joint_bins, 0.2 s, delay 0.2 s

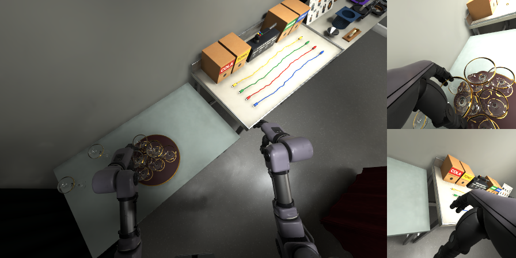R joints -8 16 127 11 -80 10, 421 -320 339, 0 0 -100, 100 0 0, 96, tips 15 -8 124, 26 102 125, 5 103 125, -11 40 66, -27 38 60. L joints -20 -2 127 -3 -71 1, 360 270 282, 0 1 -100, -100 -3 0, 81, tips 15 -1 125, 25 -98 126, 5 -96 126, -12 -43 56, -28 -40 50. Torso joints 698. Base. Head -3 69. Camera 216 -3 1011, 36 -2 -93, -5 -100 0

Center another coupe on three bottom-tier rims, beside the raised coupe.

128 128 128 128 128 128 255 128 128 128 128 128 128 128 128 128 128 128 128 128 128 128 128 128 128 128 128 128 175 127 128 127 128 128 128 128 128 128 128 128 128 128 128 128 128 128 128 128 128 128
